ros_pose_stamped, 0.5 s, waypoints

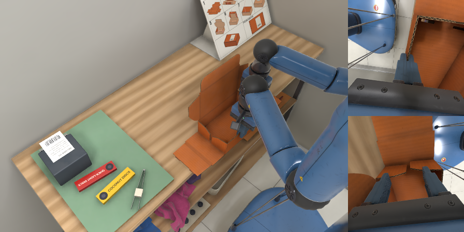R 411 -102 73, 2 0 -100, -100 4 -2, 68. L 347 39 53, -1 0 -100, 100 -5 -1, 2. Base. Camera 94 630 890, 44 -45 -78, -72 -69 -1
right_pose: {position: {x: 0.4109, y: -0.1018, z: 0.0730}, orientation: {x: -0.694, y: 0.720, z: -0.007, w: 0.009}}
right_gripper: {position: 0.0679}
left_pose: {position: {x: 0.3466, y: 0.0387, z: 0.0531}, orientation: {x: -0.724, y: -0.690, z: 0.004, w: 0.002}}
left_gripper: {position: 0.0025}
base: {forward: 0.0000, left: 0.0000, turn_left: 0.000}

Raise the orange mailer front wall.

right_pose: {position: {x: 0.4071, y: -0.1038, z: 0.0685}, orientation: {x: -0.689, y: 0.725, z: 0.002, w: -0.001}}
right_gripper: {position: 0.0680}
left_pose: {position: {x: 0.3492, y: 0.0392, z: 0.0514}, orientation: {x: -0.717, y: -0.697, z: 0.003, w: 0.000}}
left_gripper: {position: 0.0000}
base: {forward: 0.0000, left: -0.0001, turn_left: 0.000}
